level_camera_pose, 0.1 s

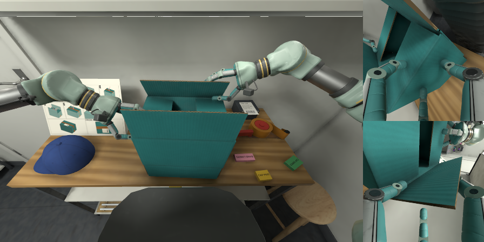R 114 257 445, -85 49 20, -36 -82 45, 85, tips 0 -47 147, 52 21 146, -41 24 147. L -145 336 316, 77 64 -1, -33 38 -86, 78, tips 0 48 147, 40 -24 146, -41 -24 147. Base. Head 0 45. Camera 1375, 0 71 71, 100 0 0
R529564361415549520464418545085t500500500i500500500m500500500 L464584329577564499467538414078t500500500i500500500m500500500 B500500500 E500500

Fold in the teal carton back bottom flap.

R530565363413546516474428564085t500497501i496500500 L463585329577564500468538413064t500499500i488504498
